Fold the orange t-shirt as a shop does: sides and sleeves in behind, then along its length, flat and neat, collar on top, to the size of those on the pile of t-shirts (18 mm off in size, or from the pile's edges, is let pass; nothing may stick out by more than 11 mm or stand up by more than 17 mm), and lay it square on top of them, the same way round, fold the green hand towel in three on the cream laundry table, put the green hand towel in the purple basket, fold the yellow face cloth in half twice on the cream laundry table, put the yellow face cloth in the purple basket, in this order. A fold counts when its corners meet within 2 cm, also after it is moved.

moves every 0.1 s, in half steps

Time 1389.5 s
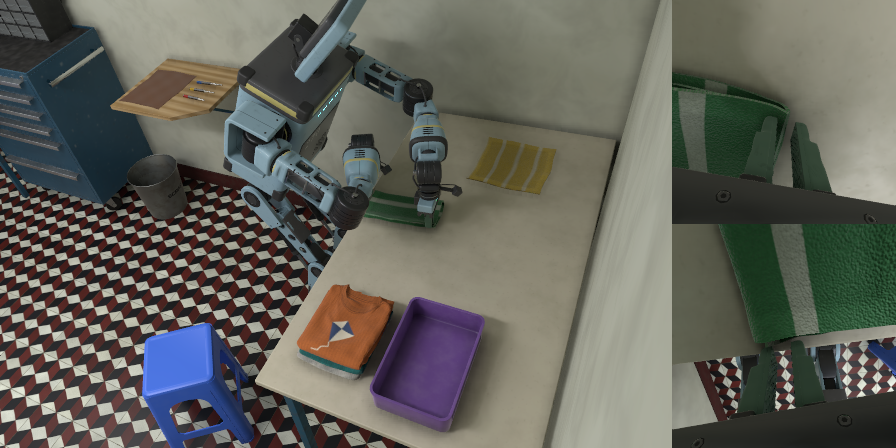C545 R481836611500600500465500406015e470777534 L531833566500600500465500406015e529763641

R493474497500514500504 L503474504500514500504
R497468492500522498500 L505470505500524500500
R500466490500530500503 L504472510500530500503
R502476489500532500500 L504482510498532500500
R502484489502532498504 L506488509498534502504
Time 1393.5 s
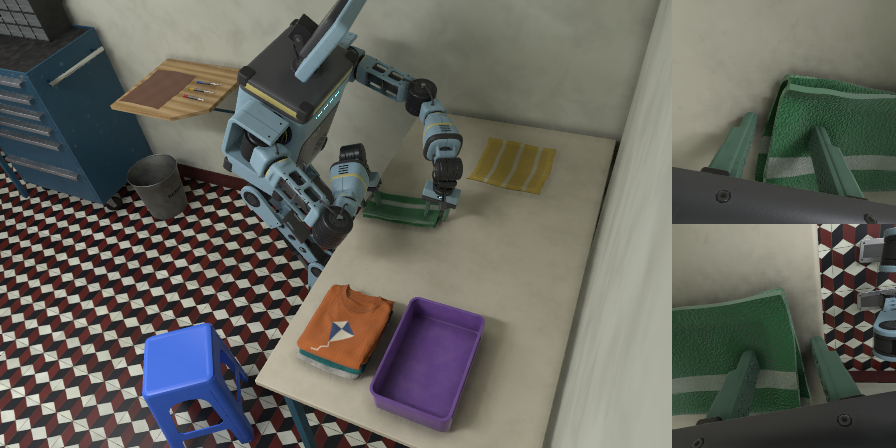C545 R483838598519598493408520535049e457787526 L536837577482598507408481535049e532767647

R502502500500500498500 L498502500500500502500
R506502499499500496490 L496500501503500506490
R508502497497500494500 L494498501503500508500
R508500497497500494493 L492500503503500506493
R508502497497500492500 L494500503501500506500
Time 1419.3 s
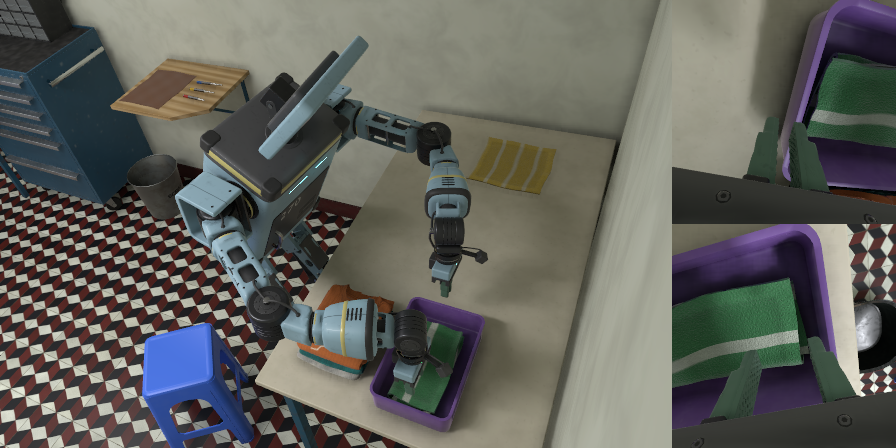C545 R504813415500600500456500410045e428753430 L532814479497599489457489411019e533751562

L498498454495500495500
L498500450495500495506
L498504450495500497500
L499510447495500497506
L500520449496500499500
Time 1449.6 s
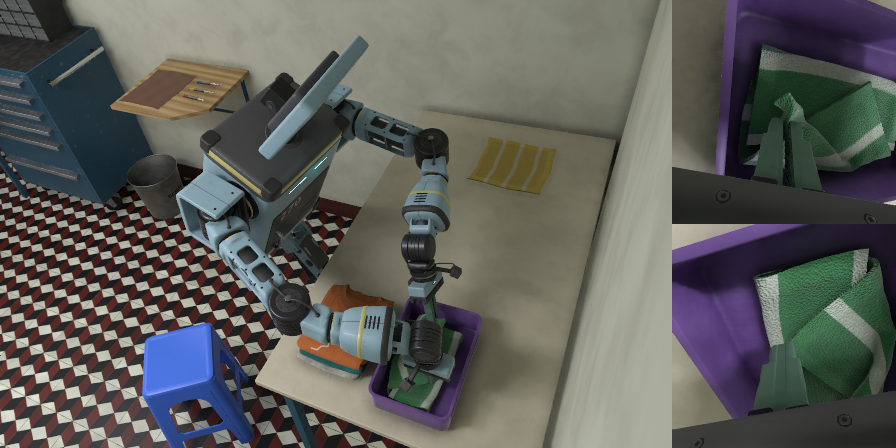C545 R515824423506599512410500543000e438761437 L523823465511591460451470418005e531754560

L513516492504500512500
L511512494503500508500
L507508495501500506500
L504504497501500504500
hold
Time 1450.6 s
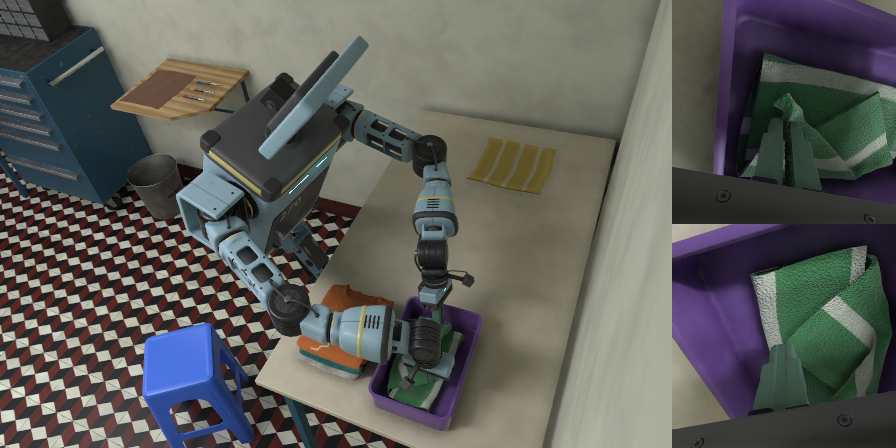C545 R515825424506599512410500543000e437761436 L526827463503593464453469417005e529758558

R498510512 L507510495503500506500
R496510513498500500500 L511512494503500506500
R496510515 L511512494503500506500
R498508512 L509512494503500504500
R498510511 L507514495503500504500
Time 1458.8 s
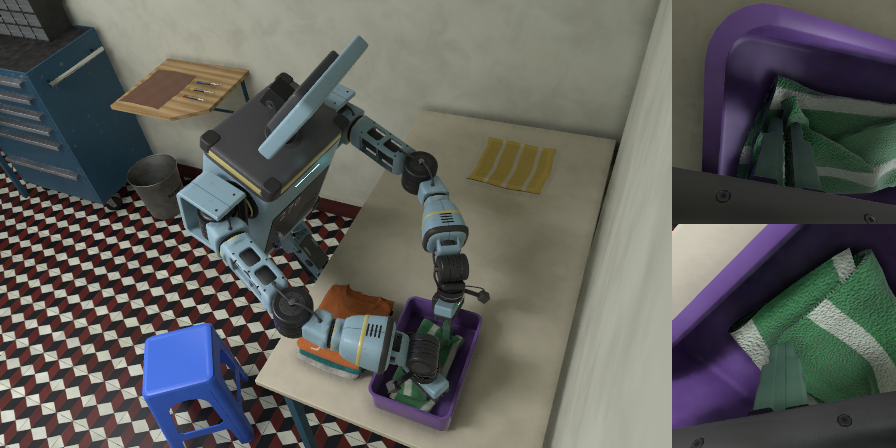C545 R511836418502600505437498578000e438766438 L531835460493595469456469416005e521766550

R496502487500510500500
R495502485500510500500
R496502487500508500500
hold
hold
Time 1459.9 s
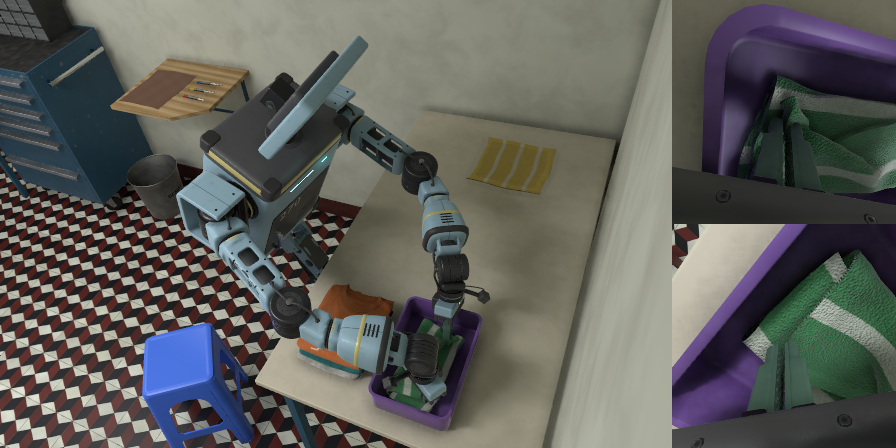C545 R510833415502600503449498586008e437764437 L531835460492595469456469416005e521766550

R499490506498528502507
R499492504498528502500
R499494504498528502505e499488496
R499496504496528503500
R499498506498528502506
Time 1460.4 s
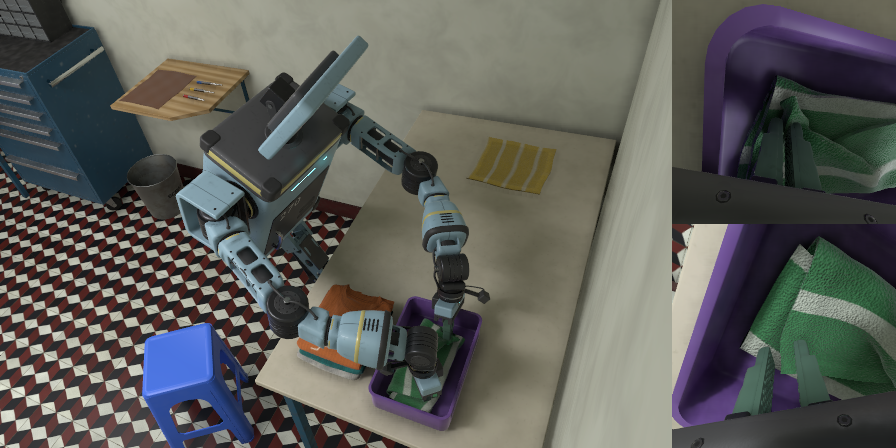C545 R510830417500600500474500597020e436761436 L531835460493595469456469416005e521766550

R499502506500528502500
R499502506500528500506
R499504506500528500500
R497506505500528500506
R499506506500528500500
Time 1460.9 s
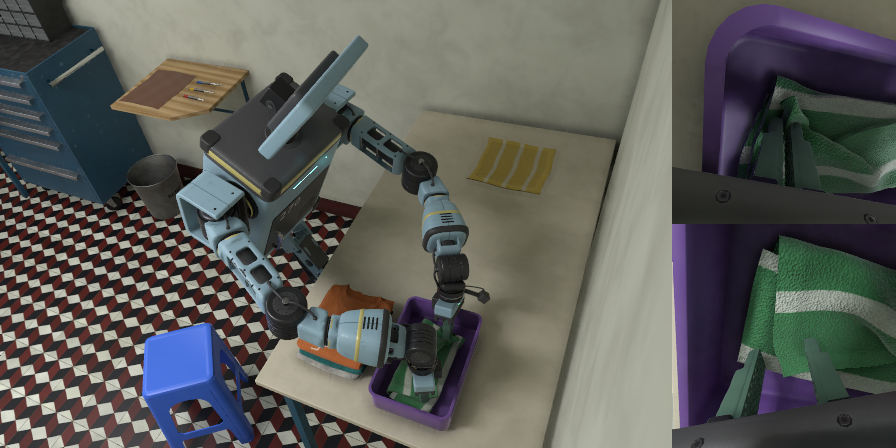C545 R509831418500600500501500600038e435762435 L531835460493595469456469416005e521766550

R499506506500526500500
R499506504500516500500
hold
hold
R502500500
hold
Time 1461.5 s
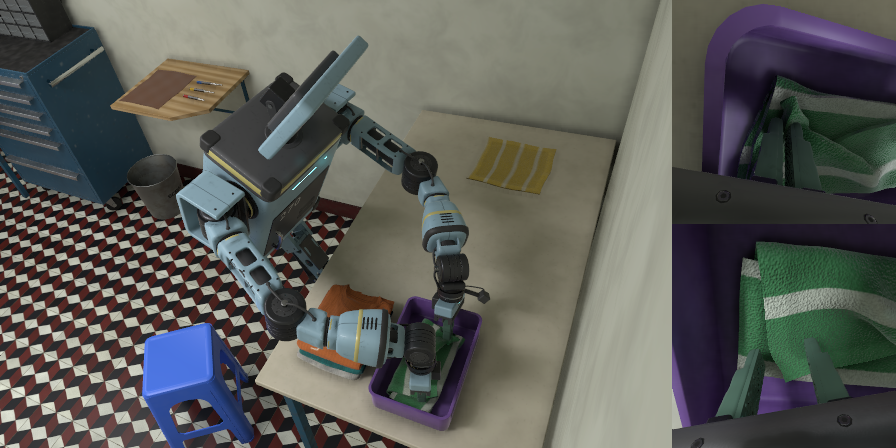C545 R509832419500600500514500599038e434762435 L531835460493595469456469416005e521766550

R502510498
R500518498498500500500
R500522498
R502518500
R500512500
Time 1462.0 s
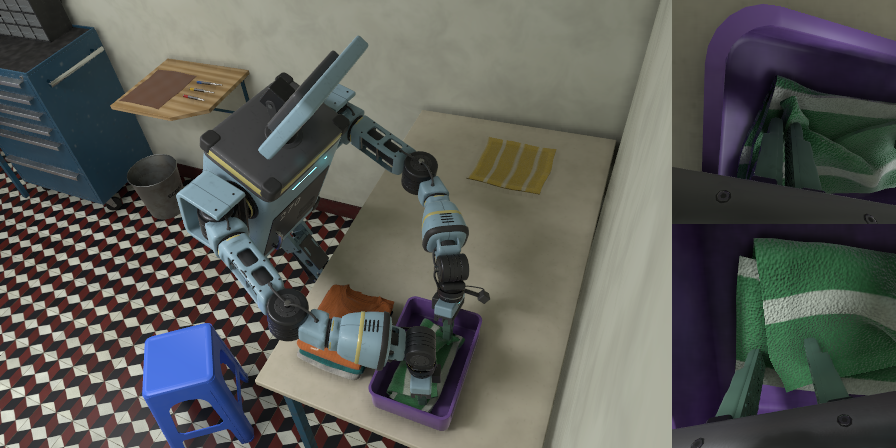C545 R509836419500600499514501599038e435764436 L531835460493595469456469416005e521766550

R500506500500500500496
hold
R500502502500500500494
R501502504
R501502504500500500496
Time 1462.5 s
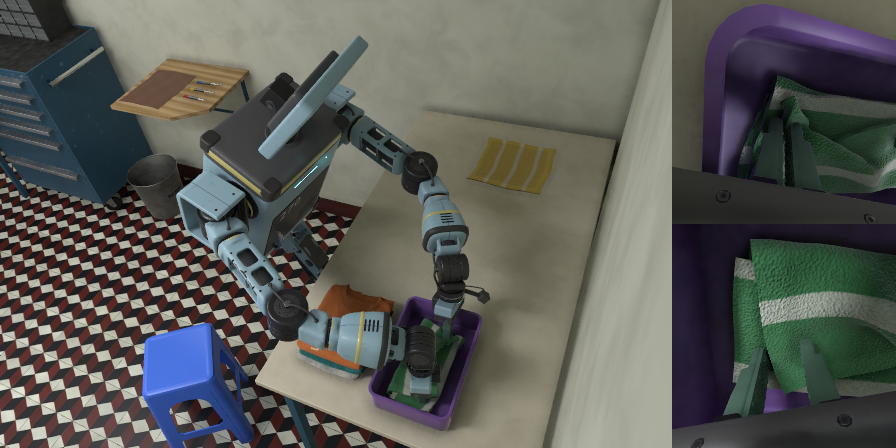C545 R509836420500600499514501599026e435764436 L531835460493595469456469416005e521766550

R501502504
R501502504500500502496
R501502504
R501502504500500500496
R501502504
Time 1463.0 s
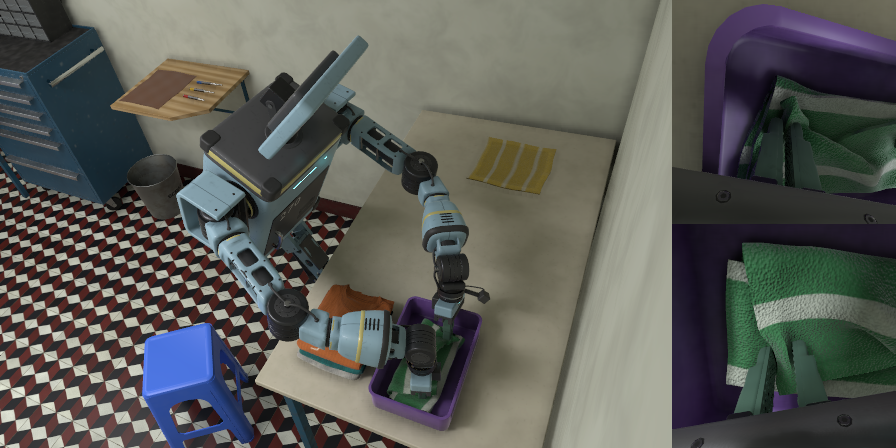C545 R509836421500600499514501599018e435764436 L531835460493595469456469416005e521766550

R501502504
hold
hold
hold
R502502502500500500496
R503502504
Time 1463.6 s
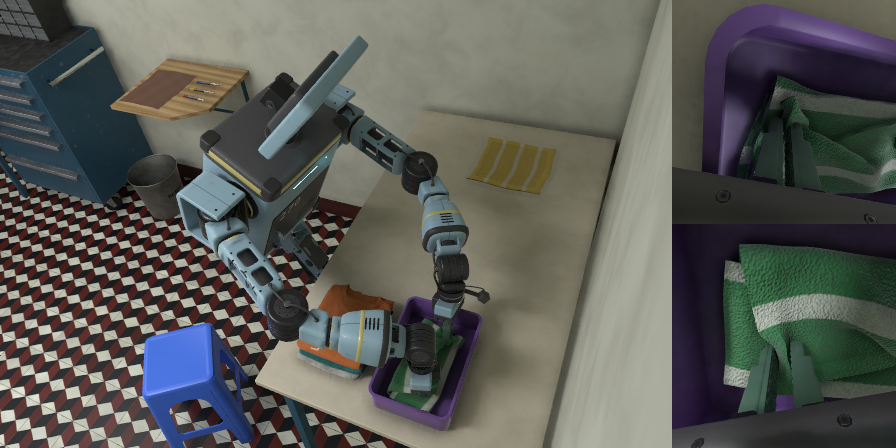C545 R509836422500600499514501599014e435765436 L531835460493595469456469416005e521766550

R501502504500500500497
R501502504500500500493
R500502502500500500495
R500502502
hold
hold
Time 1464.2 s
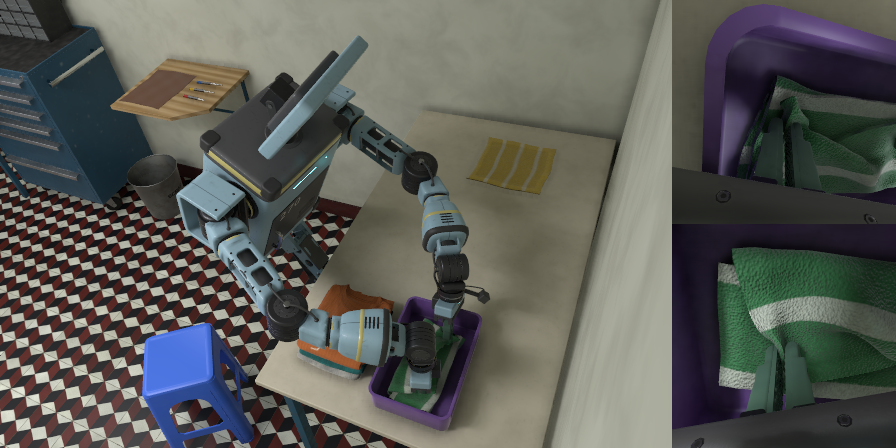C545 R509836423500600499514501599005e435765436 L531835460493595469456469416005e521766550

R502502500500500500490
hold
hold
R500498500
R500494500 L500506502
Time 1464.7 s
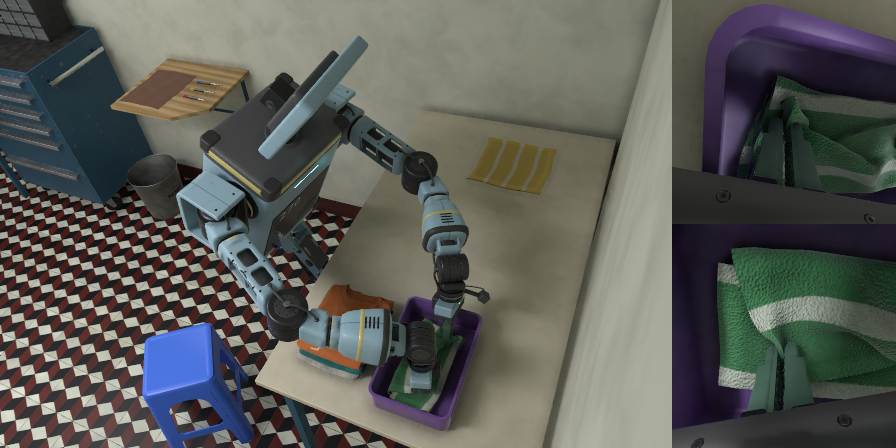C545 R509836423500600499514501599004e435764436 L531835460493595469456469416005e521766550

R500490500500502500500 L500504502
R498488500 L500502502
R498488500502502500500 L500500502
R500488498502504500500 L500498502
R501490494504510499500 L500496500
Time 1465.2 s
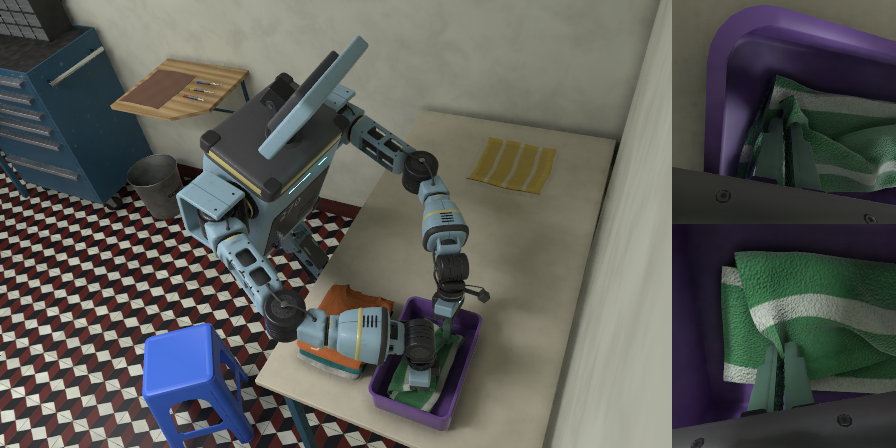C545 R509833423500600500516500599004e434763435 L531834460493595469456469416005e522765551

R498492490504514499500 L500494500
R498494486504516499500 L500492500
R497496484506516499500 L500490500
R498498486506516499500 L498492498
R498500486504516499500 L498494498
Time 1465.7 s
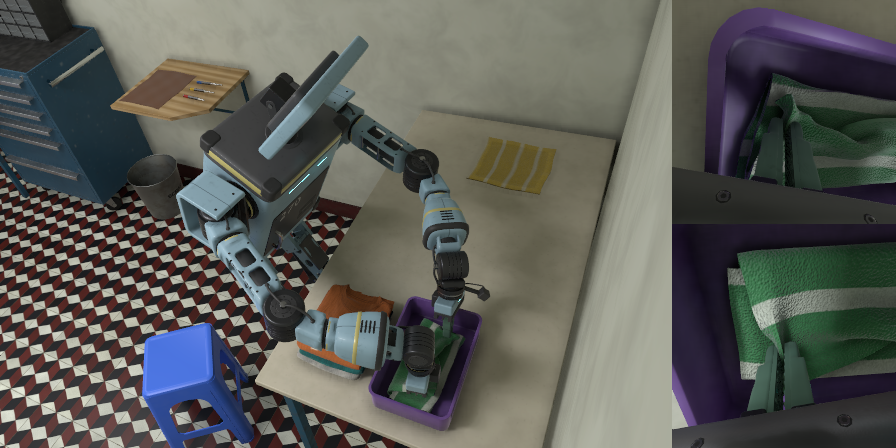C545 R509831419501600505530495595004e434763434 L531832460493595469456469416005e522764551

R498500488504516497500
R498502490506516497500 L500496500
R496502490506514499500
R498502490504512499500 L500498500
R499502492502510500500
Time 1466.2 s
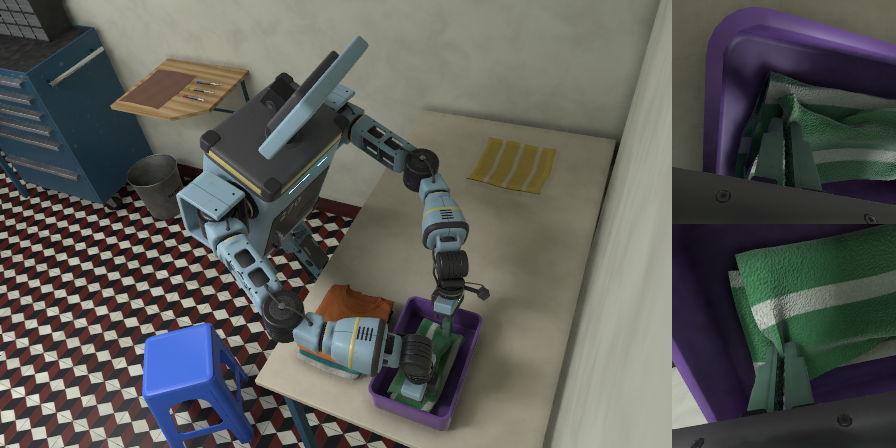C545 R508832416504600509542490590004e433763434 L531832460493595469456469416005e523763551

R499502496502508498500
R500502498
R500502498500502500500
hold
hold
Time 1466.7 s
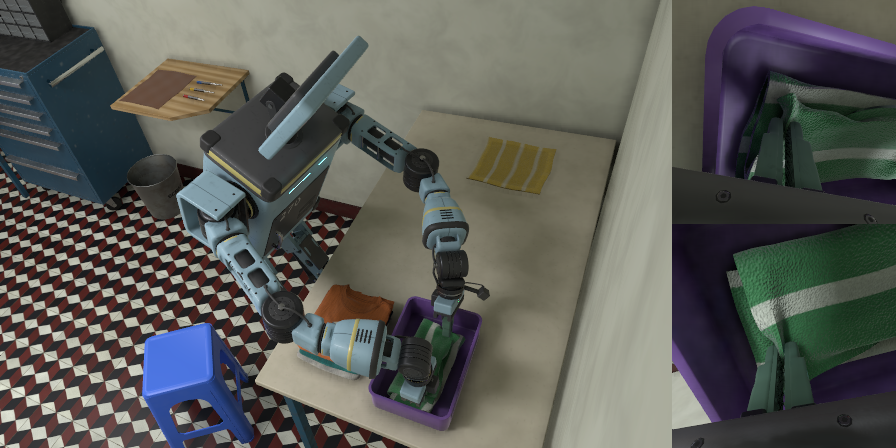C545 R508832416505599509545490589004e433764434 L531831460493595469456469416005e523763551

L500500500
hold
R498498500
R498496500499500496500 L498498500498500498500
R498494500497502492500 L498494502497500494500
R496492501494502491500 L498490502496498490500
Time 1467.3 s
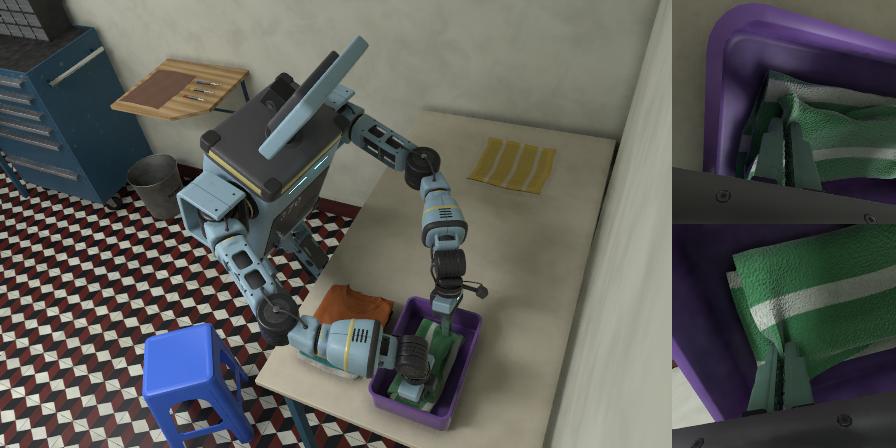C545 R508831416508599508545489589004e430763432 L531831460495595468455469416005e524763552

R494490501494502489500 L496488503494498489500
R494488503494502489500 L496488503494500487500
R494488503492502487500 L497488505494500487500e516476514
R494486503492500487500 L494488503494500487500
R494486503494500487500 L496486503494500489500
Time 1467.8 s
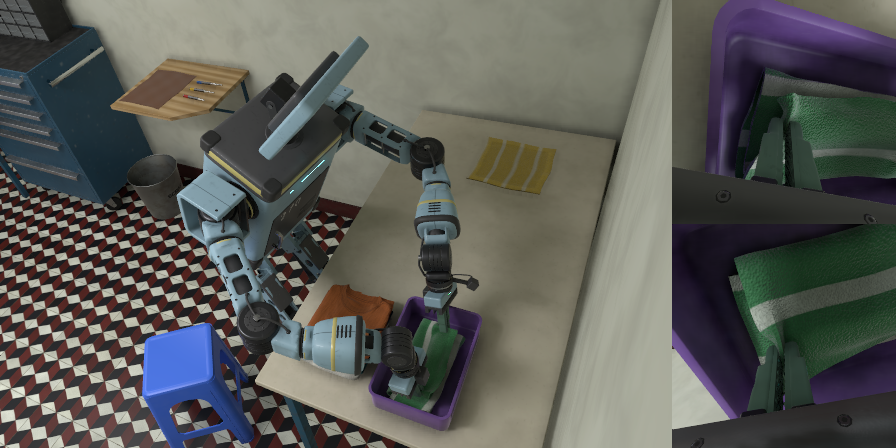C545 R506827417520598501544490589004e420763427 L529827460507592462452470418005e528758555

R496486503494502487500 L494488503494500491500
R496492503494502491500 L496490503494500491500
R498494500497502492500 L498494502497500492500
R498496500 L500494502497500496500
R498498500500500498500 L500498500
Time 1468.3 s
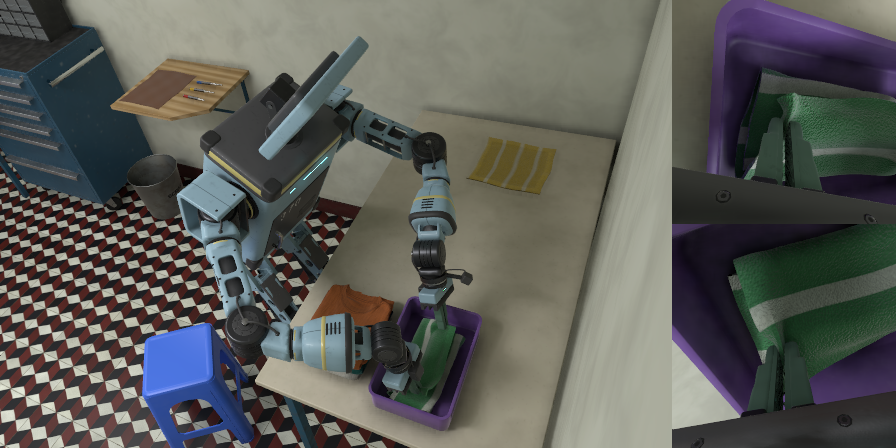C545 R506825417527596498544490589004e414762425 L528825461512590458450469419005e529755557

L500500500
hold
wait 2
R502502500498502502500 L504502499502500500500
R506502497 L506502497506500499500
R507504495497502505500 L507504495508498497500
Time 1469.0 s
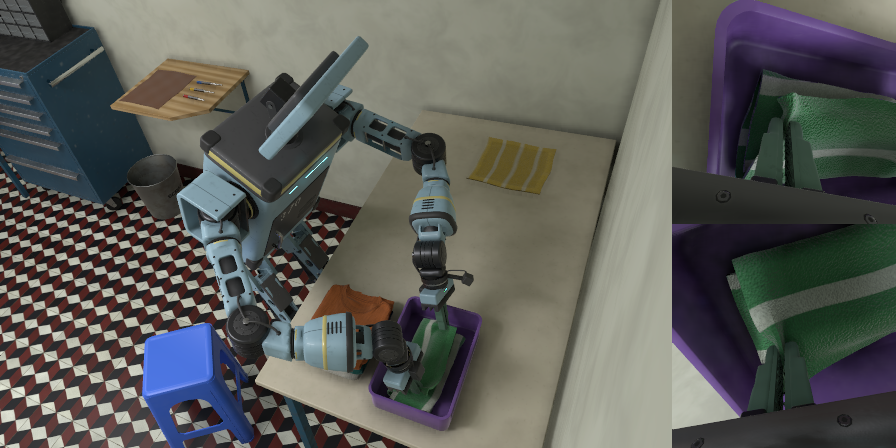C545 R506826417527596497544491589004e415762425 L529825461512591460450471418005e529755556

R509506492497502505500 L511506492510496496500
R509508494495502507500 L513510492512496498500
R509510494495502507500 L511512494514498498500
R508512497495502507500 L510512496514498498500
R506512497495502507500 L506512497512496498500
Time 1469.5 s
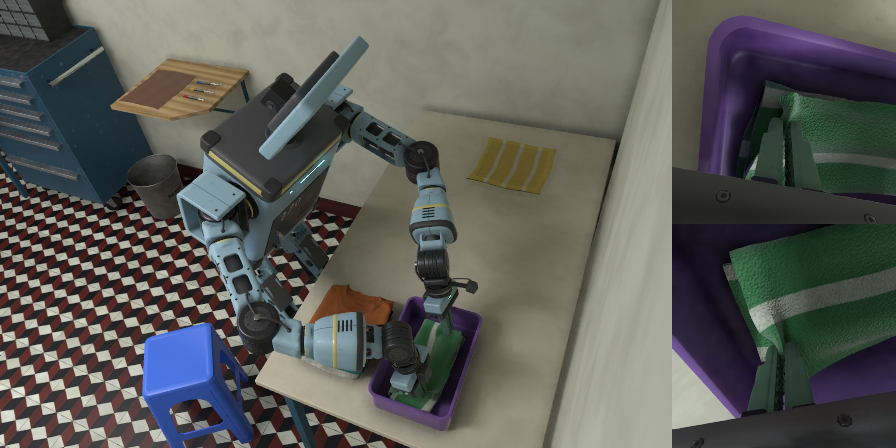C545 R509828416521597493546497589004e420762427 L532828459516594471452481414005e523757549

R504512497495502509500 L504512497512496498500
R500514500498502511500 L502512500512498500500
R498516500498502511500 L500514500512498500500
R500516500500502510500 L498516500512498500500
R500516500500500510500 L498516500510498500500
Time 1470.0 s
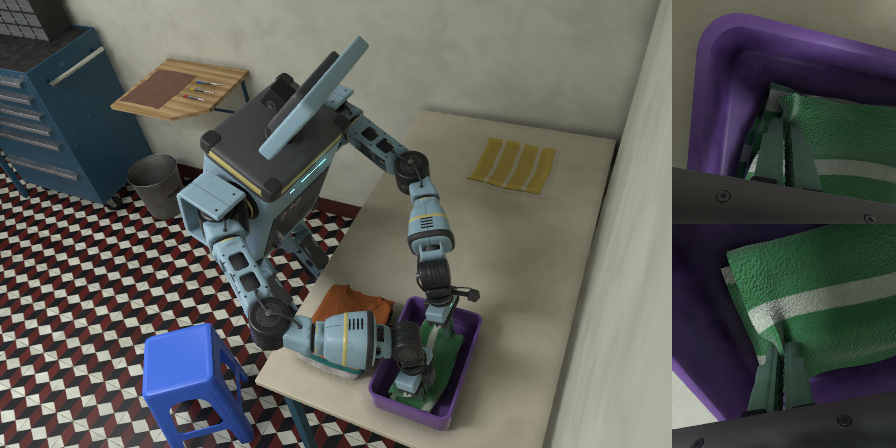C545 R509832416512599491547502588004e426763430 L532831458516597482454491411005e515759542

R498514500499500508500 L498514500508498501500
R498512500499502506500 L500510500508498501500
R498508500499502506500 L500506500506498501500
L498504500
hold
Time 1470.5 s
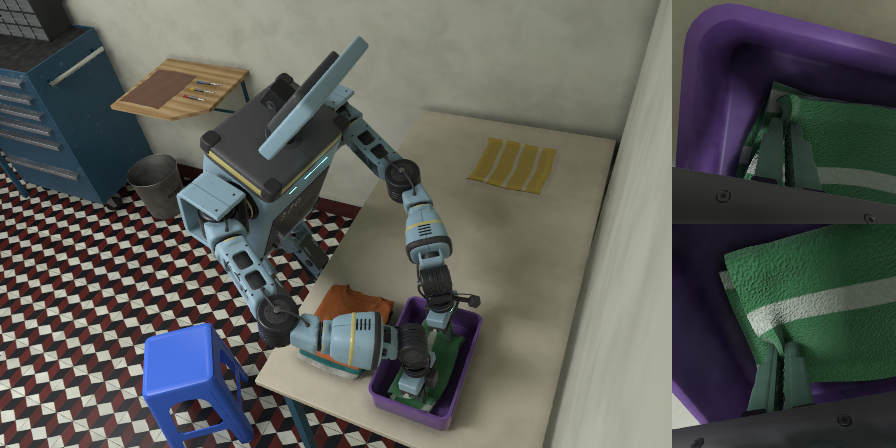C545 R508835416506599490547505588004e430764432 L532834458515598488456496410005e510761539

hold
hold
R500500498496500501510 L502502500504500501504
R500500498494500503509 L504502499506500501508
R500500498 L500500500
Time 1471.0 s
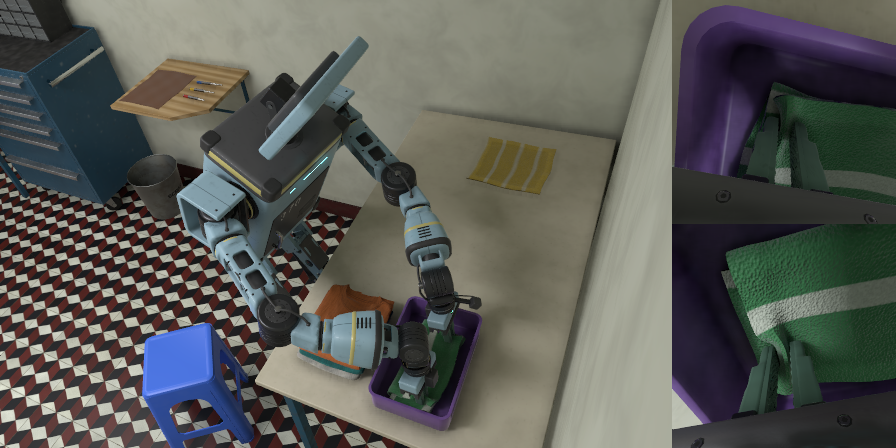C545 R508835416505599488547508588013e430764432 L533834458515598490456498410013e507762537

R499500496 L503498504
R497500492 L505500507
R494500489 L506500509
R492500487 L506500511
R491500485 L506500513
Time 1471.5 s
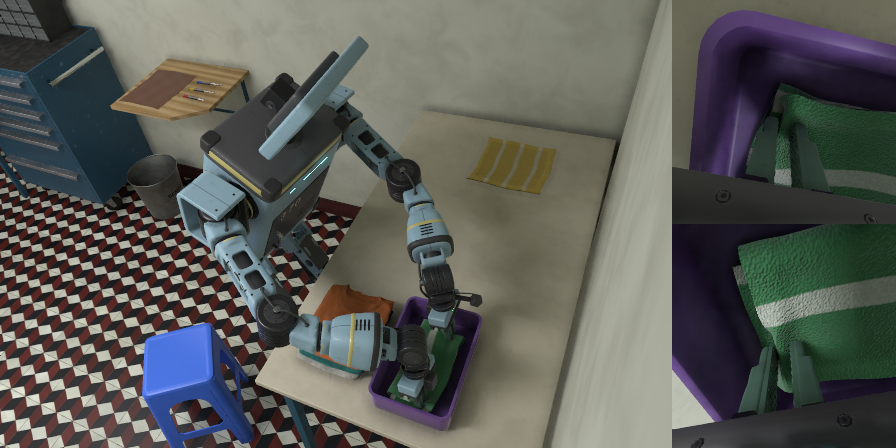C545 R507834413505599488547508588014e429764432 L533834460515598490456498410013e510761539

R491500485 L508500513
R491502485 L508500511
R494502487 L506502509
R496498490 L505500507
R497490494 L503490506
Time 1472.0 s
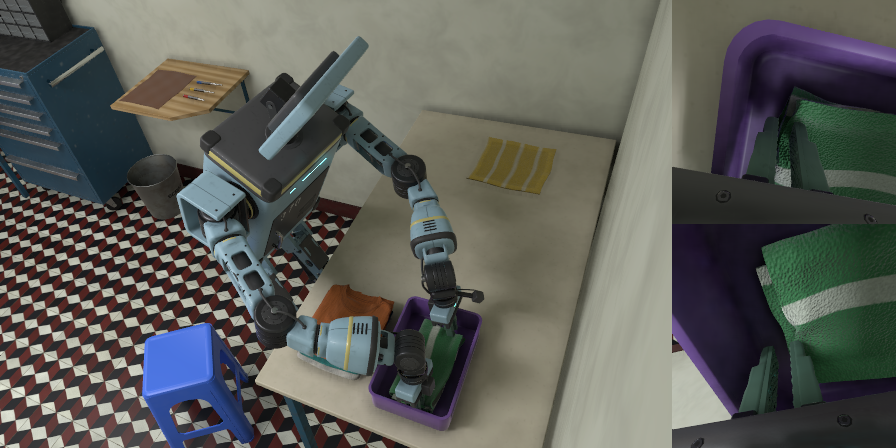C545 R506834410505599488547508588013e428764431 L535834463515598490456498410013e514761542

R498482500 L500482502
R503474506 L499474496
R505470507 L495470493
R503478506 L495480495
hold
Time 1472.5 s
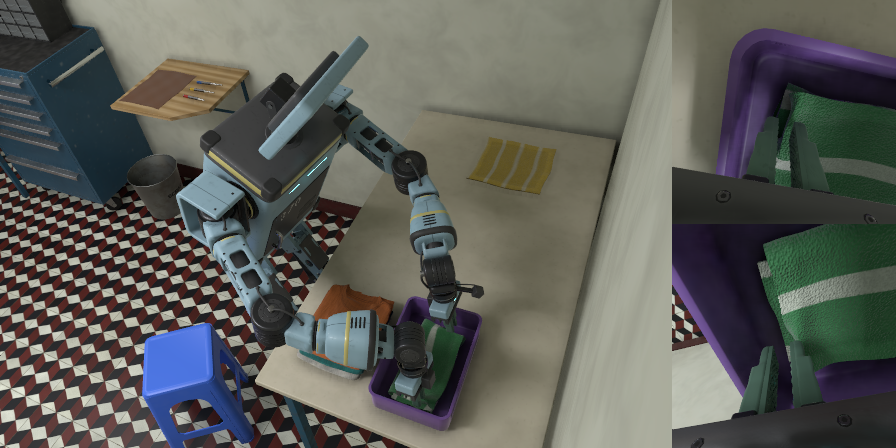C545 R506828411505599488547508588013e428761430 L534828462515598490456498410013e515757542

hold
L502500500
R502500502500500500487 L500500498500500502487
R513500508506500499500 L496500487497500505500
R523502515510498498500 L496502476493502507500
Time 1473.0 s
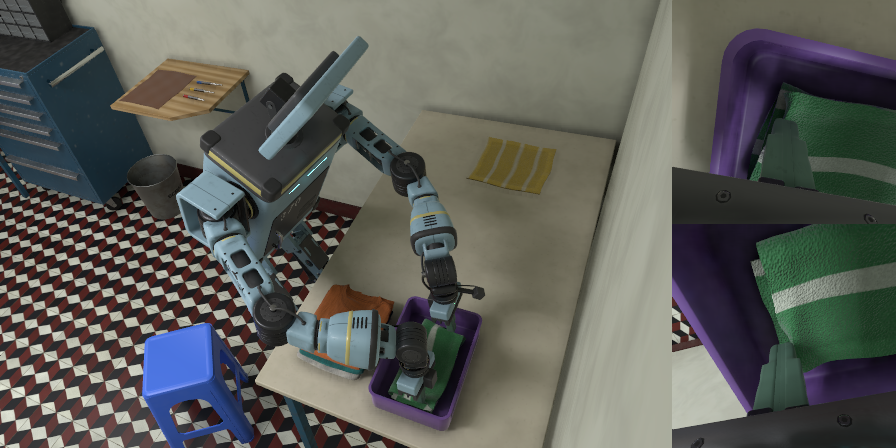C545 R508828412506599491547505588000e429761431 L534828460513599489456495410000e514758541

R522510511508498499500 L502508477493502505500
R516516501 L506518485
R510520496 L505522493
R503522493 L506522499
R499522492 L507522505
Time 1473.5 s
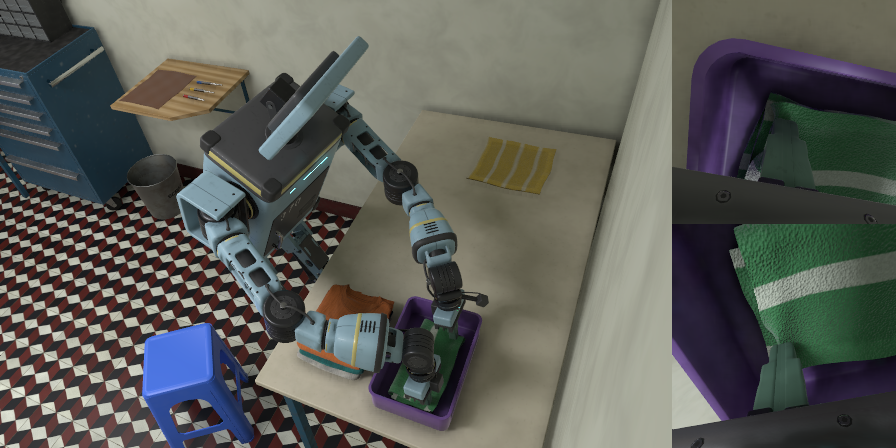C545 R511833412506600493547503588000e434763434 L535833458511598486455492411000e508762537

R497520492 L505520507
R497518492 L505516505
R497516494 L503514504
R500512498
hold
